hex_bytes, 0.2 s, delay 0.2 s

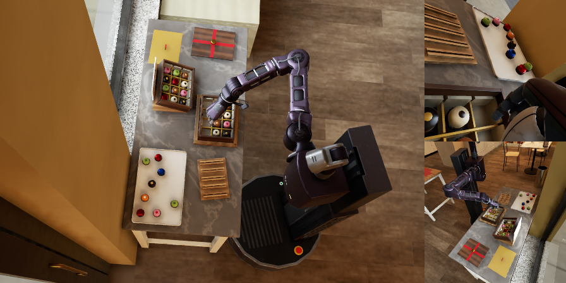R 151 1788 736, 0 100 0, -75 0 -67, 23, tips 12 15 105, 13 65 105, 6 37 61, -8 34 54, -18 33 49. Base. Camera 2683, 7 94 34, 100 -8 0

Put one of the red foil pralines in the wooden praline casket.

79BA65802800800800BB48037BE80B7FF81E80C800800800800800800800800800800800800
